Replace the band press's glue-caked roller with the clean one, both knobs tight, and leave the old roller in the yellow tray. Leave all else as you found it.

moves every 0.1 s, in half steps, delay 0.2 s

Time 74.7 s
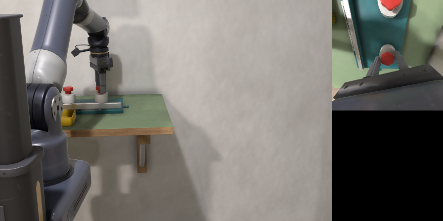C516 R441588628500600500433500574043e431498550

R501498498498390499500
R499498497500392500500
R501500498500390500500
R501498498500390500500
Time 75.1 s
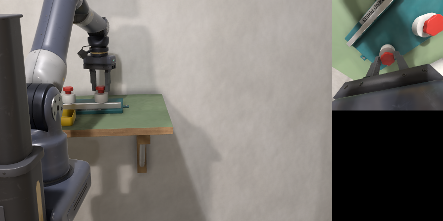C516 R441588628500600500401500511043e431498550

R501498498500390500500
R499498497500390500500
R499500497500390500500
R501498498500388500500
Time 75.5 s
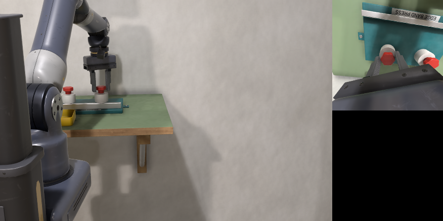C516 R441588628500600500432500427043e431498550

R501498498500388500500
R501498498501390498500
R499498497501390498500
R499498497500398500500
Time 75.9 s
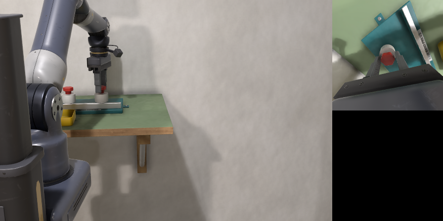C516 R441588628500600500498500400043e431498550

R501498498500434500500
hold
hold
R499500497500500500500
